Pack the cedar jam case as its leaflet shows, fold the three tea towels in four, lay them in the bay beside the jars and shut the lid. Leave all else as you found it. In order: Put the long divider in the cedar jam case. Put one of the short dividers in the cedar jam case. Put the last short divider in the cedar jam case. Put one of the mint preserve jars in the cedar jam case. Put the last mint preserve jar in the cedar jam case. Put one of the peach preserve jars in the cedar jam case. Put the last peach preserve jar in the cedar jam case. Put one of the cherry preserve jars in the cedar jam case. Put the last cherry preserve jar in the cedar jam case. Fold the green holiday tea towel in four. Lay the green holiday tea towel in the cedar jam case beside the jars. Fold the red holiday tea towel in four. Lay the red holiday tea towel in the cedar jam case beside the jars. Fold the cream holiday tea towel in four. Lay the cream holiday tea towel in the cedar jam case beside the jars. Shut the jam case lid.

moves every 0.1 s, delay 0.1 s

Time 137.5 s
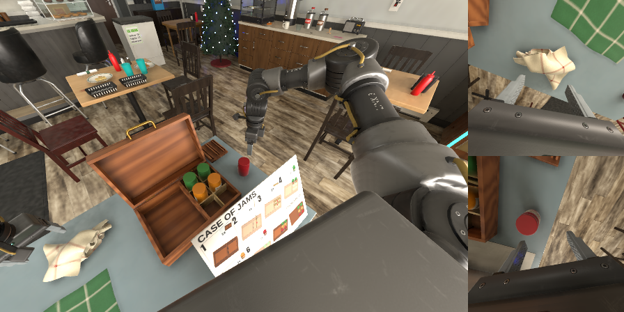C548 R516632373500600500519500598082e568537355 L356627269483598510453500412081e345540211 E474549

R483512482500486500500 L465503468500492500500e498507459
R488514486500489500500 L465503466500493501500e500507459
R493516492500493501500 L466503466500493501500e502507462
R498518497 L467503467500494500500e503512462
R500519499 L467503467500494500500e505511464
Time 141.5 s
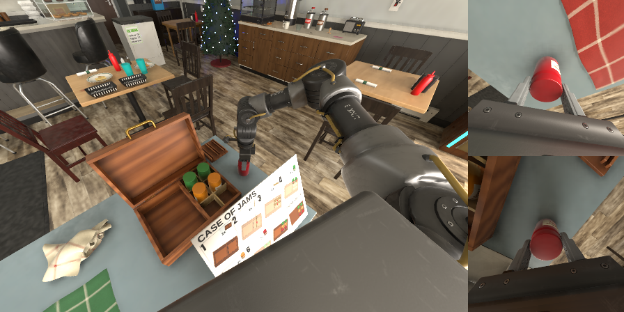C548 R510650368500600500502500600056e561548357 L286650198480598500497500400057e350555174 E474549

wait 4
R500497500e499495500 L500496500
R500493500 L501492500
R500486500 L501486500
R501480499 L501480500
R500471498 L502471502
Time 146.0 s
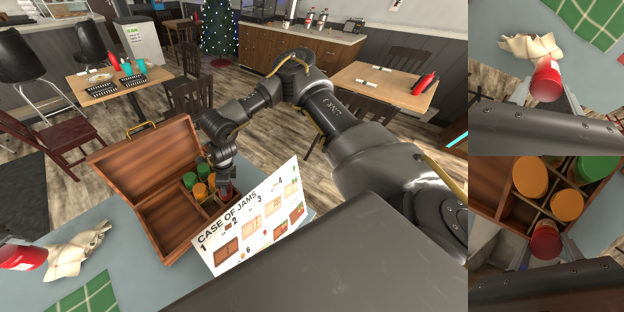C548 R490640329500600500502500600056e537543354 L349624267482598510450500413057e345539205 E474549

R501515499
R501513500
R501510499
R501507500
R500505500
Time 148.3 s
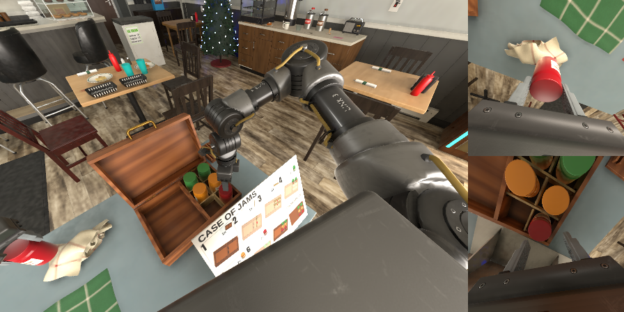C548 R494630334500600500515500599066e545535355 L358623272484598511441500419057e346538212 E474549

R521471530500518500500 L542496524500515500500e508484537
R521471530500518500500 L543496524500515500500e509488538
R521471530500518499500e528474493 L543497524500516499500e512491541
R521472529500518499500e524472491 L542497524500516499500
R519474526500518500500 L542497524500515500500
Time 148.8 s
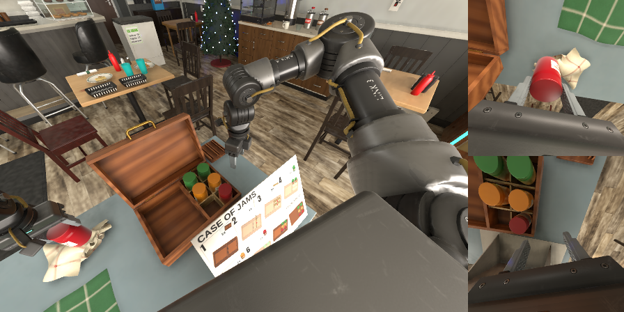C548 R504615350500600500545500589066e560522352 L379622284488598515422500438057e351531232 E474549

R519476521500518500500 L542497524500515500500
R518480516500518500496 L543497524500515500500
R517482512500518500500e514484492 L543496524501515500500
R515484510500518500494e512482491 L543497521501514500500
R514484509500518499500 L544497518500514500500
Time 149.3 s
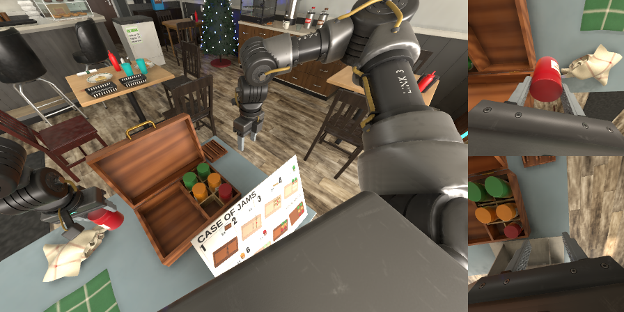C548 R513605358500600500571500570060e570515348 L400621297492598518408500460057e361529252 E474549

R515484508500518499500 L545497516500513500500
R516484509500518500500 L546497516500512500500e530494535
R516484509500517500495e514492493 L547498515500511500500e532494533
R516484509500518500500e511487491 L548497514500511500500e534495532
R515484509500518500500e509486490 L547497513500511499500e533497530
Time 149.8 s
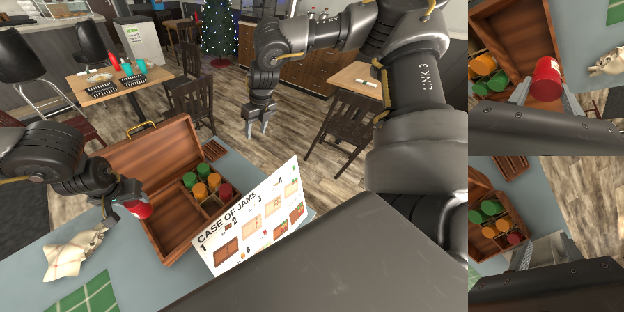C548 R520596363500600500590500544055e577511345 L424620305496598519402499481057e376527271 E474549

R515484509500518500500 L546497513501511499500e534498527
R515485508500517499495 L546498513501510500500e535498526
R515485509500517499500 L546498512500510500500e537499524
R512487508500514500500 L545498511500509500500e538499522
R509491505500510500500e505494495 L543498509501507500500
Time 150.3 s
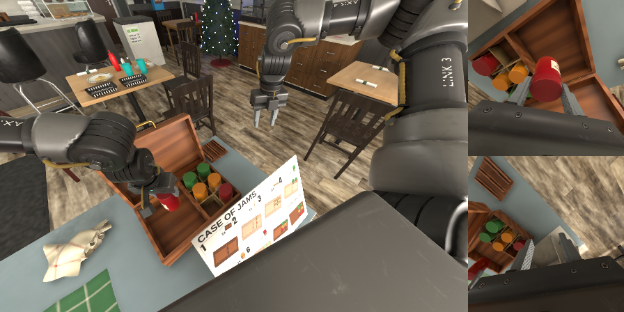C548 R527589367500600500599500516050e582507341 L447620312499598519400500499057e395526284 E474549

R505495502500506500500e501493496 L540498507501504500500
Re500496498 L537499504
L536498503500501499500
L535499503
L532501503
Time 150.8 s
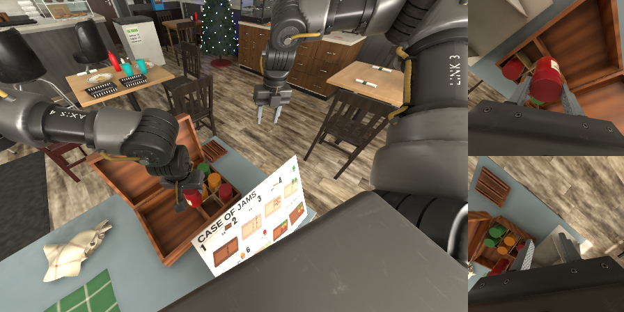C548 R529588368500600500599500510050e583506341 L467620315501598520400500503057e412527292 E474549

L528503502
L521506501
L513510501
L506514501
L502517500
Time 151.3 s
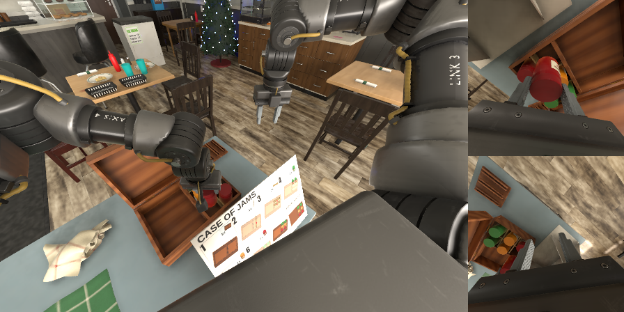C548 R529588368500600500599500510050e582506341 L476626316501598520400500503057e421531295 E474549

L500518499
R500499500 L500518499
L500518499
L499518499
L499518499
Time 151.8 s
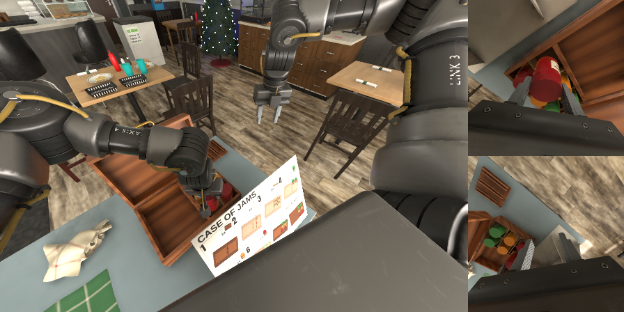C548 R529588368500600500599500510050e582506341 L476635316501598520400500503057e422539297 E474549

L500518500
L500517500
L500516499
L500514499
L500513500e504507501
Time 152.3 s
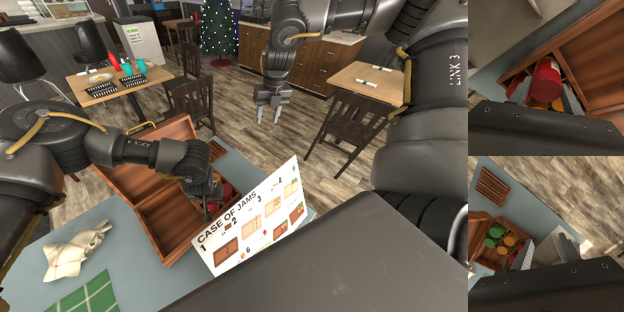C548 R529588368500600500599500510050e582506341 L476644316501598520400500503057e423547298 E474549

L500510500
L500507499
L500504499
L500503499
hold
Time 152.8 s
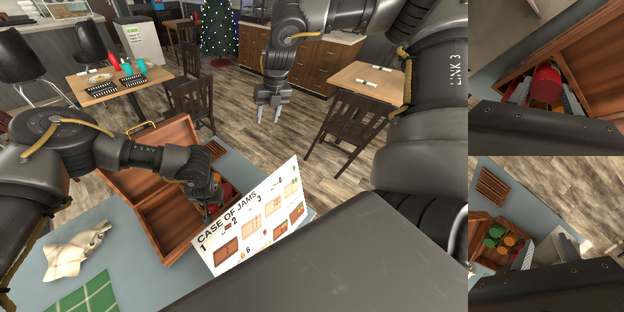C548 R529587368500600500599500510050e582505341 L476648316501598520400500503057e424548298 E474549

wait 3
L500500500500500500500
hold
hold
L500500500500500500508
L500499500
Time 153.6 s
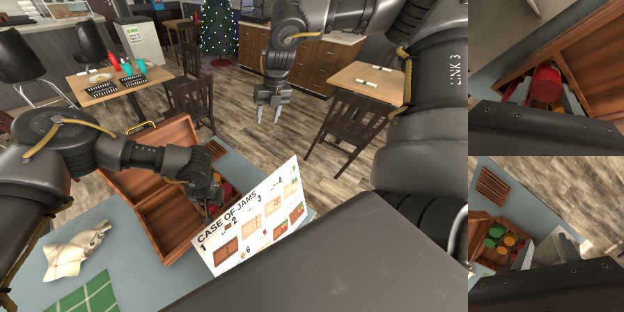C548 R529587368500600500599500510050e582505341 L476648316500598520400500503057e424548298 E474549

L500498500500500500510
L499492500
L499485500
L500476500
L500471499500499500500
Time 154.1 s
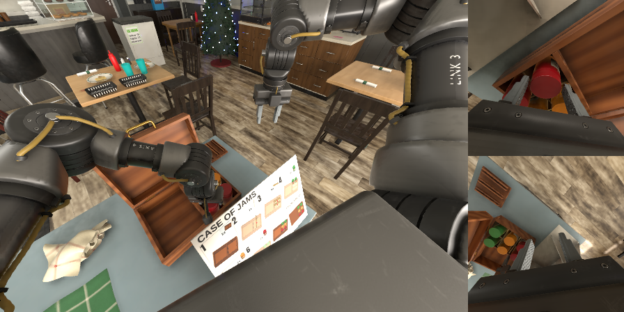C548 R529587368500600500599500510050e582505341 L476643316500598520400500503067e423544298 E474549

L496471498499496499500
L492474497498493498500
L487477497496489498500
L484481496495486498500
L482482496495484498500
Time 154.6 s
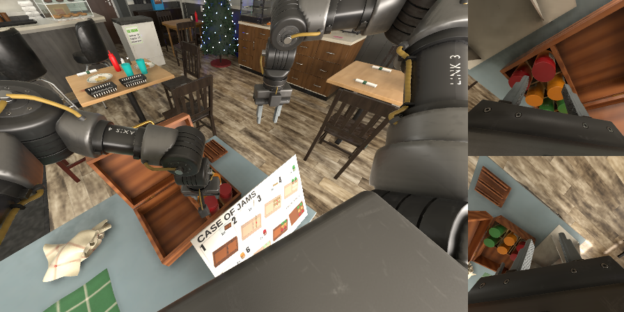C548 R529587368500600500599500510050e582505341 L472630315500599517400502491067e417535295 E474549

L482483495496484498500
L482483495495483498500e482485492
L481483495495483498500e485481491
L481483496495483499500e487477490
L481483495495483499500e487481490
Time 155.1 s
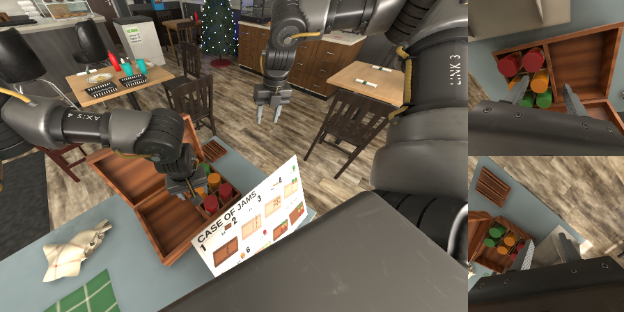C548 R529588368500600500599500510050e582506341 L463622312500600509407504462067e409527291 E474549

L482483495495483499500
L482483495495483500500
R498500499500503500500 L482484495496483500500
R497500497500506500500 L483485495497483500497
R494500496500510499500 L484486495498483500500
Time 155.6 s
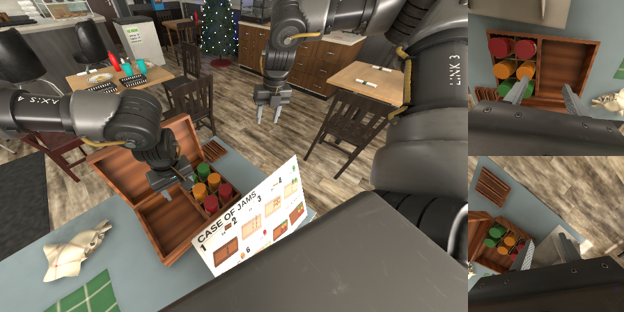C548 R528588368500600500600500508050e582506341 L454613310500600501423501436067e401521286 E474549

R491500494500514499497 L485487495499483500496e488487489
R489500493500516500500 L486488495500483500500e489485488
R488499493500517500500 L486489494500483500500
R489499493500518500500 L486489494500483500500
R489500493500518500500e492495500 L486488495500483500495e489488488
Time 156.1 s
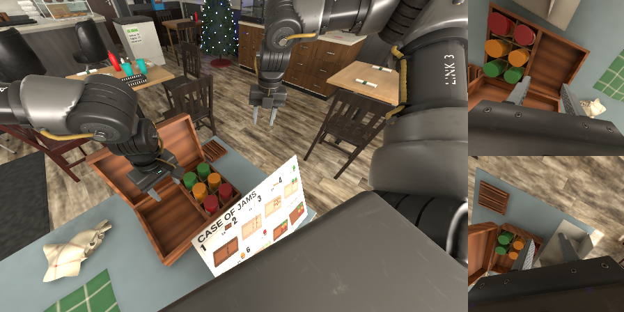C548 R524587365501600500598499482047e578506342 L446607307500600500446500416061e395516280 E474549

R489500493500518500500e492494499 L486488495500482500500e490487488
R489500492500518500497 L486489494500482500500e489490488
R489500492500518500500 L486489494500483500500
R488500493500518500500 L486489495499483500495
R488500494500518500500 L486488495499483500500e491488486
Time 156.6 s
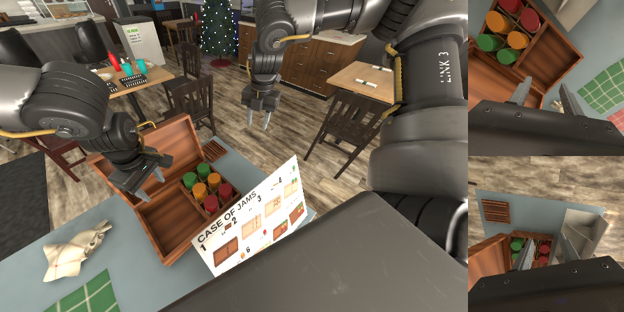C548 R518588361500600500587500451044e574504342 L439601304500600501475501403051e389511274 E474549

R489500493500517500500 L486488495500483500500e494482484
R489499493500517500500 L486488494500482500500e493484484
R489499492500518500497e491495499 L486488494500482500495
R489500493500518500500e491495499 L486488495500483500500
R489500493500518500500e492497500 L486489495500483500497
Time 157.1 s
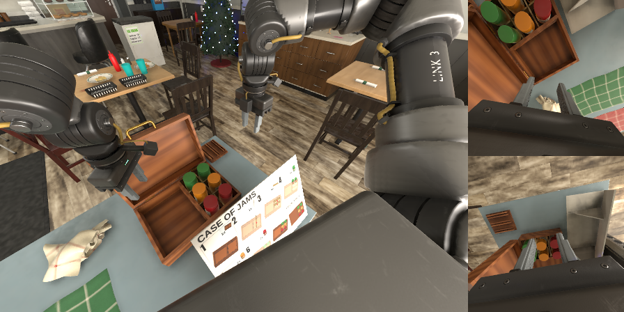C548 R512588358501600500565500424041e569503343 L431594301500600500509500400046e384505266 E474549

R489500494500517500500 L486489495500483500500
R490500494500516500500 L486489495500483500500
R493500495500512500500 L487489494500483500500
R495500496500508500500 L488490495500484500497e495491486
L491492496499488500500e498490489
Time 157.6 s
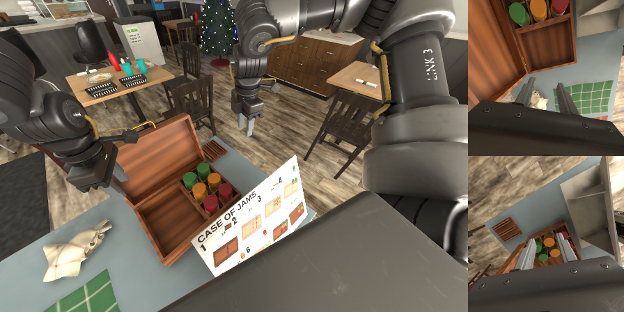C548 R507588355501600500545500411041e566503343 L425589299500600501538501407040e380502259 E474549

L494494498499493500500
L497497499500497500500
hold
hold
hold
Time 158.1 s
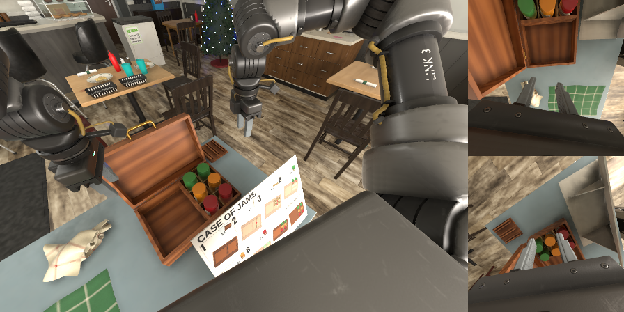C548 R507588355501600500545500411041e566503343 L423587298500600500544500410040e379501257 E474549

hold
hold
B498500495
B495500487
B491500476
R503499499500501501500 L502499499 B488500466
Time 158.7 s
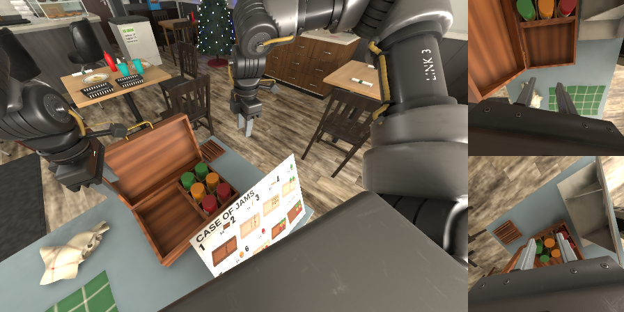C548 R507588355501600500545500411041e567503343 L423588298500600500544500410040e380501257 E474549

B484501457
L503499500 B481501449
B478501443
B475501436
R501499498 B473502430
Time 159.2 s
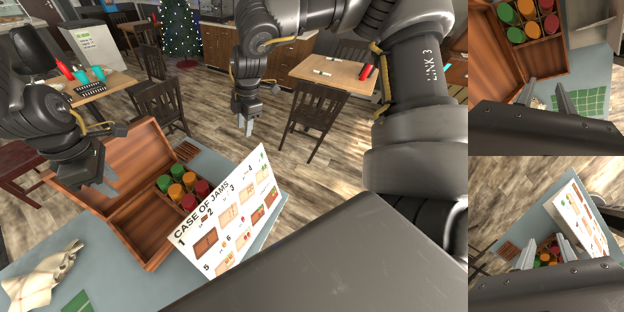C548 R508588355500600500544500410041e567503343 L423588298500600500544500410040e380501257 E474549

B472502424
B470502421
B469502421
B469502419
L499500499 B469503418
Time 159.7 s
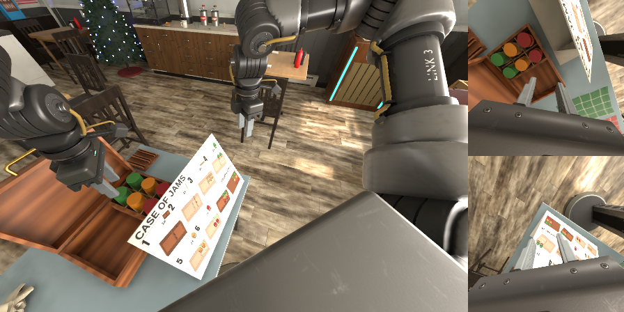C548 R508588355500600500544500410041e567503343 L423587298500600500544500410040e379501257 E474549

B470503420
B471502423
R500500500 B472502429
B473502432
B476502437
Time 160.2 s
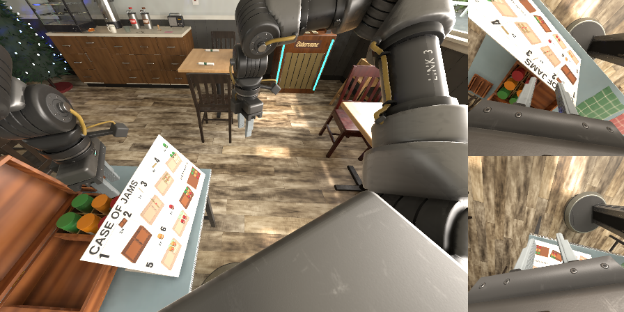C548 R508588355500600500544500410041e567504343 L423587298500600500544500410040e379501257 E474549

B479502444
R499500500 B482501452
B484501461
L498500500 B488501469
R498500500 L498500499 B492501477
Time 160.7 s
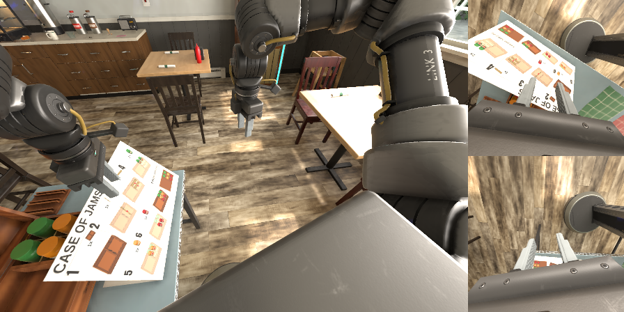C548 R508588355500600500544500410041e567504343 L423587298500600500544500410040e379501258 E474549

R498500500 L498500499 B496501487
R497501501 L498501500 B496501496
B488501499
B475501500
R503497496 B462500502
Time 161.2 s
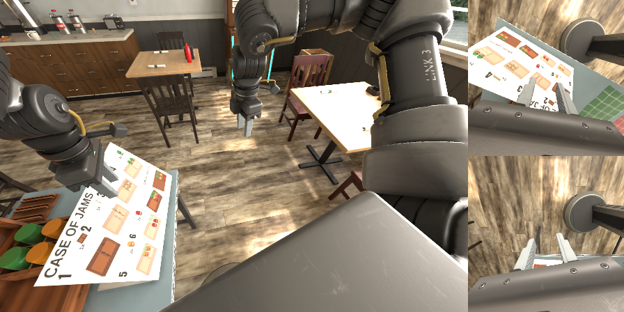C549 R508588354500600499544499410041e568503341 L423588298501600499544499410040e381501255 E474549

B451500505
B444500503
B439500502
B439500502
B442500502
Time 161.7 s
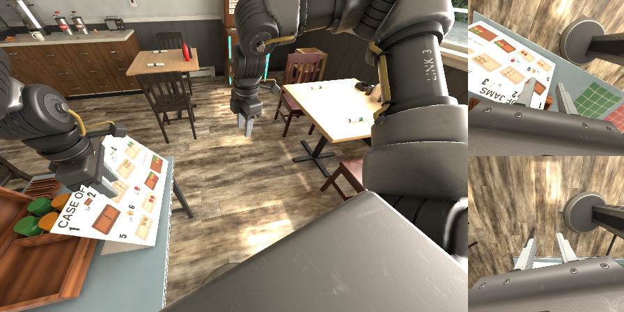C548 R507587355500600500544500410041e566504344 L423587298500600500544500410040e379501258 E474549

B449500502
B459500502
B470500502
B484500502
B496500503
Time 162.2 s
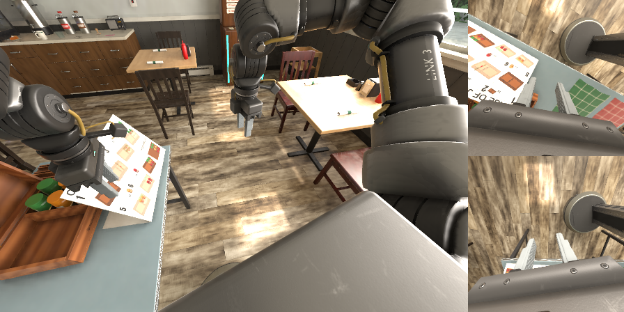C548 R507587355500600501544501410041e566504345 L423587298500600501544501410040e378501259 E474549

B501500506
R498502503 B501500513
B500500522
R500498496 B500500531
B500500538
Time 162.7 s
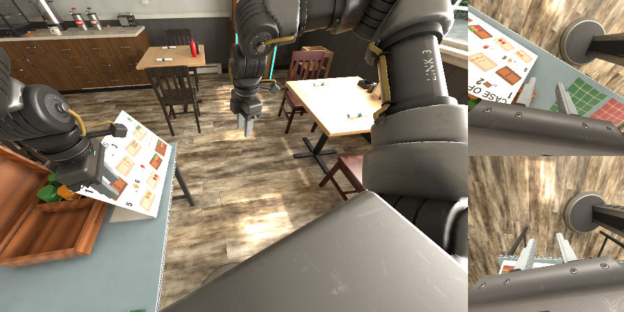C548 R507588355500600500544500410041e568504343 L423587298500600500544500410040e379501260 E474549

R498500500 L498500499500499500500 B500500546
R498501502 B500500553
B500500559
R499499499500499500500 B500500564
B500500570
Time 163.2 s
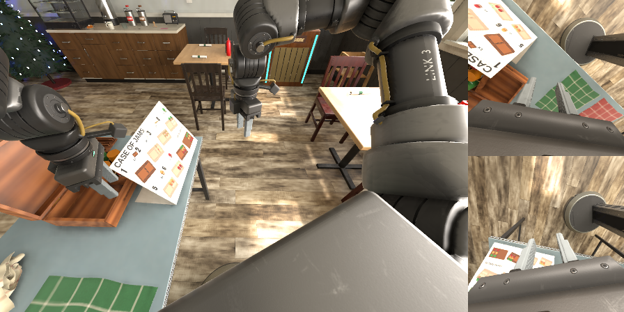C548 R507588355500600500544500410041e566504343 L423587298500600500545500411040e379501257 E474549

B499500574
L499500499 B499500577
B500500580
B500500582
B500500583
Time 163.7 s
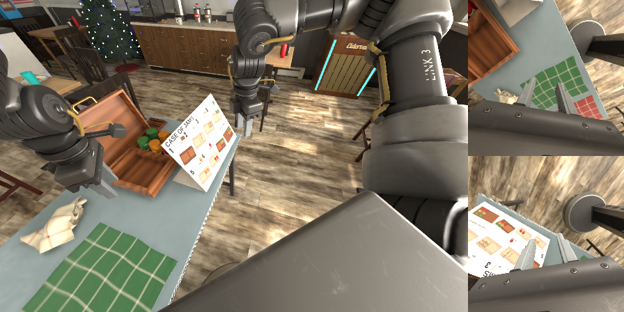C548 R507588355500600500545500411041e570504341 L423587298500600500545500410040e380501261 E474549

B500500585
B500500585
B499500583
B499500580
B500500580
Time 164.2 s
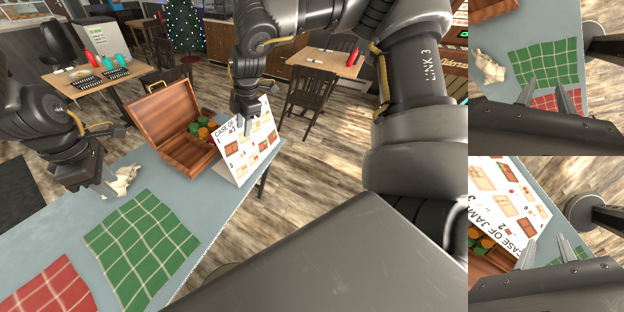C548 R507588355500600500545500411041e566504343 L423587298500600500545500410040e379501257 E474549

B500500576
B500500571
B500500567
B500500561
L501500500 B499500556
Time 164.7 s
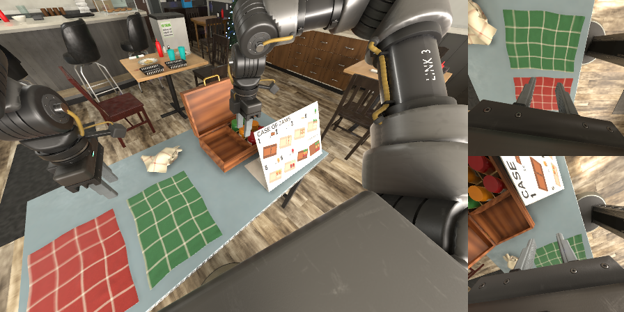C548 R507588355500600500545500411041e566504343 L423587298500600500545500410040e379501257 E474549

B499500551
B500500543
R501500500 B500500535
L501500501 B500500528
R502500500 B500500520
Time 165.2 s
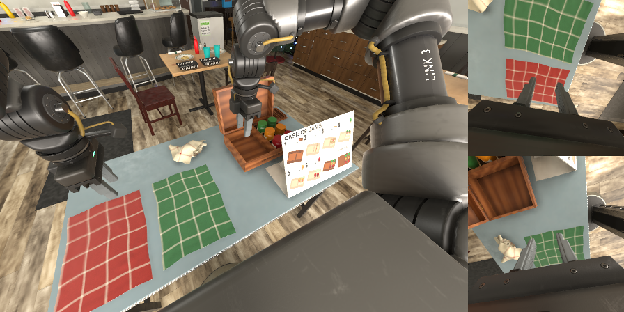C548 R507588355500600500545500411041e566504343 L423588298500600500545500410040e379501257 E474549

B500500512
R502500500500501500500
hold
R501500500
hold
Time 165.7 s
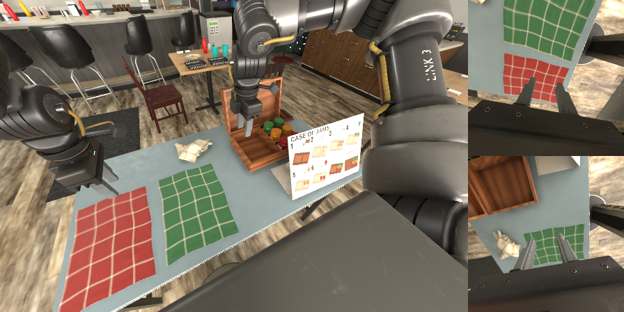C548 R507588355500600500544500410041e566504343 L423587298500600500545500410040e379501257 E474549

L500500500
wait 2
E503501
E521508
E551519
E582530
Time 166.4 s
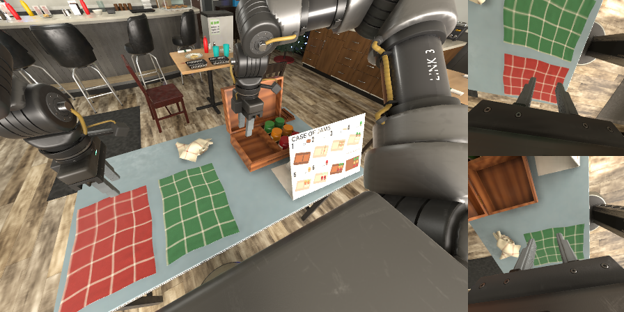C549 R513587354500600500540500408041e571503340 L426587301500600500541500409040e380500263 E477550

E600537
E599536
E576528
hold
hold
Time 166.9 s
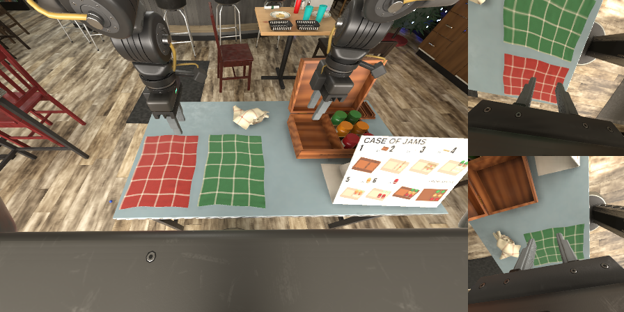C559 R567584338500600500495500400041e613500300 L466584329500600500496500400040e408497315 E503559

hold
hold
hold
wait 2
R498504502 L501503503
R495509505500500500497 L502507506
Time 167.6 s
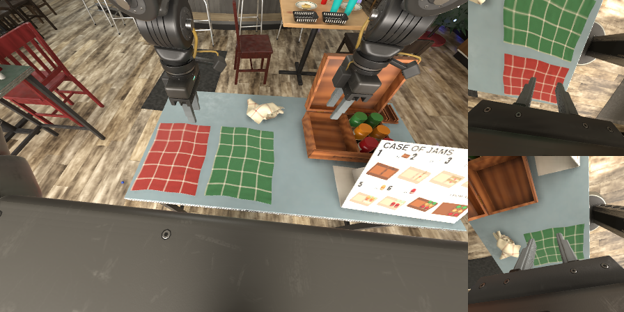C560 R571585336500600500491500400041e616500296 L470584332500600500492500400040e412497319 E506560

R491516511 L505515513
R487523517 L507521519
R484531521 L509527525
R481535523 L510531528
R480536524 L510533529
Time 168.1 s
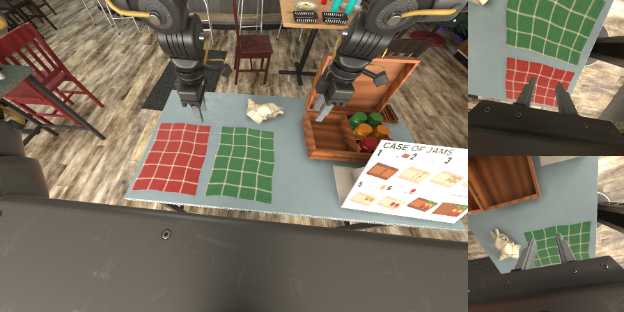C560 R564597344500600499491499400038e608508306 L474595341500600500492500400040e418505325 E506560

R480536524 L511533529501500500497
R480537524e474523523 L511533530e521522512
R480537524501500500497 L511533530
R480536524 L511533530
R480536524 L511533530
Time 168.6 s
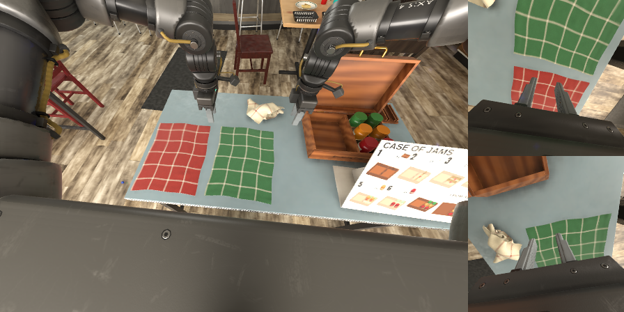C560 R554615356500600499491499400036e594521317 L479612356500600500492500400037e428518332 E506560

R480536524 L511533530
R481537523 L511533530500501500500
R483536522 L511533529
R486535521 L511533528
R490534519 L510533525
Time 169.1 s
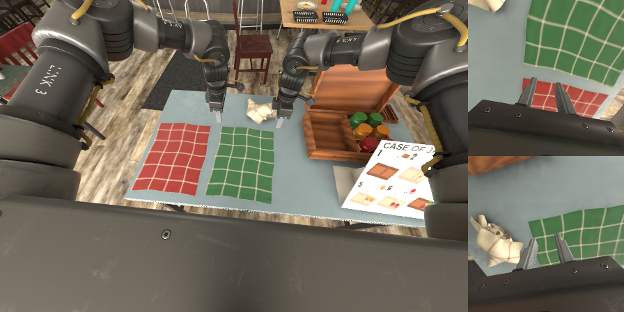C560 R545634368500600499491499400035e579536324 L484629371500600499491499400037e441533336 E506560

R493533517 L508532522
R497531514 L506531518
R498529512 L505531515
R499525508 L503529512
R499523505 L502527509e514531497
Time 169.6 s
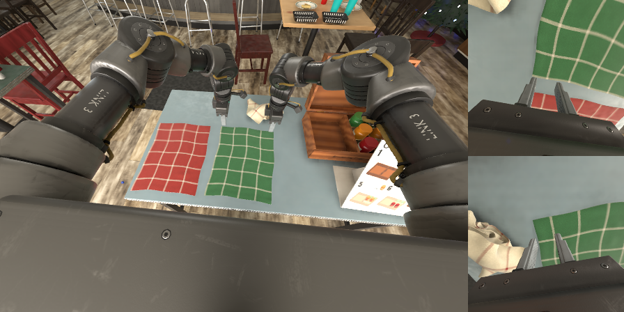C560 R542650374500600500491500400035e569551326 L487645380500600499491499400037e453548336 E506560

R500521502e493522499 L501523505e509528497
R500520500e496522498 L500522503
R500517500e496519499 L500520502
R500514500 L501518500
R500510500 L500515500
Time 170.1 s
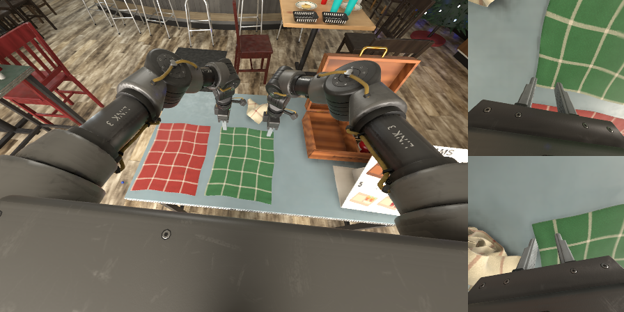C560 R542659375500600500491500400035e566560325 L487656382500600499491499400037e458560334 E506560

R500506500 L501512500
L500510500
L500506500
L500503500
L500501499
